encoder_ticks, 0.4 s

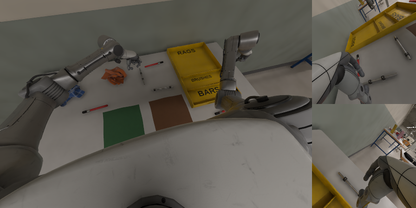R joints 21 32 30 79 -11 -89 46, 510 -748 912, 0 1 -100, 18 -98 -1, 13, tips 16 30 122, 18 72 124, 7 47 81, -11 43 72. L joints 61 25 -61 80 74 -56 -17, 686 -51 907, 0 1 -100, -25 97 1, 14, tips 16 -29 122, 18 -72 124, 7 -47 80, -11 -43 71. Torso joints 785. Base. Camera 115 -22 1462, 41 -14 -90, -31 -95 0
2286,2409,2394,2951,1924,1038,2575,13,16,30,122,18,72,124,7,47,81,-11,43,72,2747,2327,1358,2964,2895,1407,1857,14,16,-29,122,18,-72,124,7,-47,80,-11,-43,71,785,0,0,2048

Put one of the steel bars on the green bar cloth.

2332,2442,2392,2789,1884,1102,2670,14,16,30,122,18,72,124,7,47,81,-11,44,72,2776,2242,1366,2803,3015,1380,1607,14,16,-29,122,18,-72,124,7,-47,81,-11,-44,71,785,0,0,2048
